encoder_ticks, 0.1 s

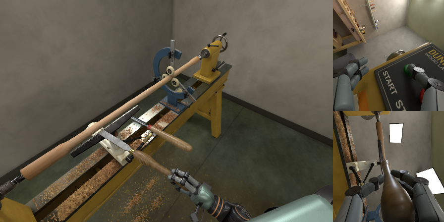R joints -47 6 119 -54 47 58, 318 -106 1115, 74 66 15, -8 -15 99, 13, tips 0 -16 144, 12 13 145, -12 15 145. L joints -50 36 85 -70 -96 -59, 80 682 1054, 13 95 28, 36 -31 88, 87, tips 0 52 146, 12 -53 146, -12 -52 147. Torso joints 896. Base. Head -17 46. Camera 120 -26 1660, 67 -20 -72, -29 -96 0
1518,2117,3399,1434,2578,2714,13,0,-16,144,12,13,145,-12,15,145,1478,2459,3013,1255,957,1378,87,0,52,146,12,-53,146,-12,-52,147,896,0,0,2048,1853,2570

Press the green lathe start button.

1521,2114,3395,1436,2582,2711,0,0,0,137,12,-5,136,-12,-6,134,1452,2459,3038,1262,955,1365,93,0,57,146,12,-53,146,-12,-52,147,896,0,0,2047,1853,2570
